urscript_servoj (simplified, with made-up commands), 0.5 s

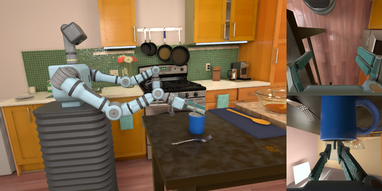R joints 47 0 68 -18 -49 18, 708 -270 119, 90 -24 -38, 26 97 0, 18. L joints 69 0 46 0 -114 0, 552 213 72, 0 0 -100, 0 100 0, 120. Torso joints 343. Camera 377 -1042 381, 6 98 -21, 100 -7 -5
right: servoj([0.8207, 0.0082, 1.1814, -0.3073, -0.8555, 0.3109])
right: rq_move(217)
left: servoj([1.1961, 0.0008, 0.7977, -0.0002, -1.9940, -0.0008])
left: rq_move(0)
set_torso([0.343])

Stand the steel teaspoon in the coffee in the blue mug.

right: servoj([0.7822, -0.0068, 1.3892, -0.2873, -1.0192, 0.2538])
right: rq_move(160)
left: servoj([1.1956, 0.0009, 0.7992, 0.0000, -1.9948, -0.0009])
